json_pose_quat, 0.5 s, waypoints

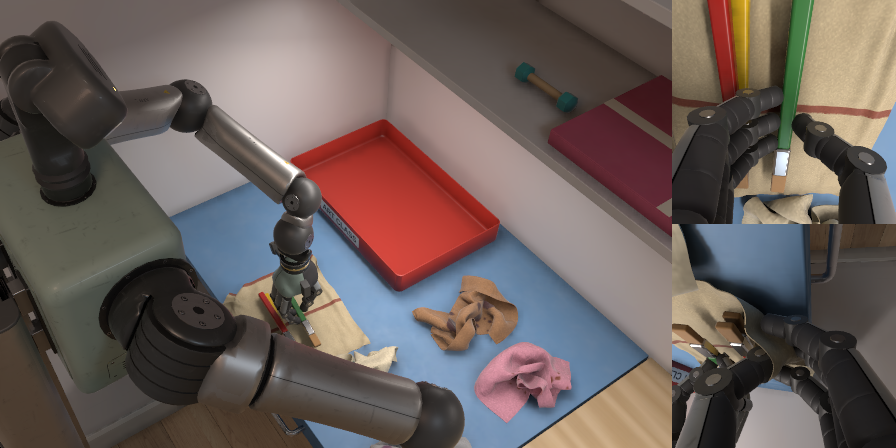R 331 5 32, 24 53 -81, -97 14 -20, 0, tips 0 -4 142, 23 -8 143, 0 9 150, -23 -7 143. L 437 84 36, 0 1 -100, 99 -14 0, 9, tips 0 16 145, 23 -10 147, 0 -11 146, -23 -11 147. Base. Camera -92 -763 1349, 41 55 -73, 81 -59 1
{"right": {"position": [0.331, 0.005, 0.032], "rotation": [0.283, -0.646, 0.699, 0.120], "gripper": 0.000, "thumb": [0.000, -0.004, 0.142], "index": [0.023, -0.008, 0.143], "middle": [0.000, 0.009, 0.150], "ring": [-0.023, -0.007, 0.143]}, "left": {"position": [0.437, 0.084, 0.036], "rotation": [0.001, -0.756, -0.655, -0.003], "gripper": 0.009, "thumb": [0.000, 0.016, 0.145], "index": [0.023, -0.010, 0.147], "middle": [0.000, -0.011, 0.146], "ring": [-0.023, -0.011, 0.147]}, "base": [0.000, 0.000, 0.000]}

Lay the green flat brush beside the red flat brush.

{"right": {"thumb": [0.000, 0.007, 0.137], "middle": [0.000, -0.008, 0.143]}, "left": {"position": [0.436, 0.084, 0.023], "rotation": [0.001, -0.756, -0.655, -0.002], "gripper": 0.000, "thumb": [0.000, 0.005, 0.141], "index": [0.023, -0.004, 0.145], "middle": [0.000, -0.006, 0.144], "ring": [-0.023, -0.005, 0.145]}}
